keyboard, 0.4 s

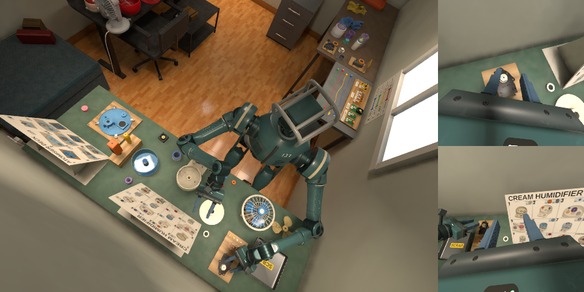R 96 926 91, -30 58 -76, -93 -1 36, 50. L 264 1140 -132, -61 72 -33, -48 0 88, 40. Base. Camera 1273, 17 91 39, 98 -18 0

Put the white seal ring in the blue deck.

R> d7 f28 s63 i6 e15 l4 L> a7 f41 s12 i1 q1 l1
